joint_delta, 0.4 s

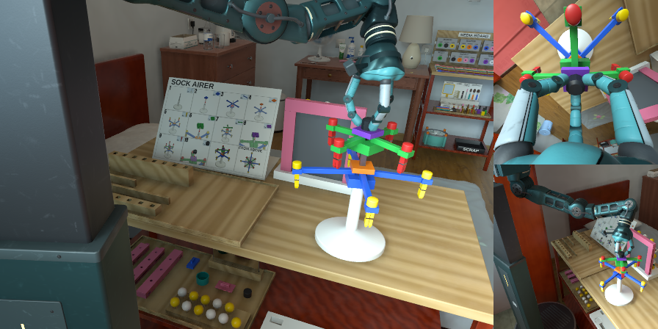R joints 65 66 38 -41 -111 -86, 254 -543 1091, 0 1 -100, 99 14 0, 26, tips 0 -21 153, 18 11 153, -19 11 152. Torso joints 771. Base. Camera -529 -294 1340, 91 1 -42, 3 -100 3

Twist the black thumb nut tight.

R503377773541620122507t500496500i503502500m496502500 B500500500
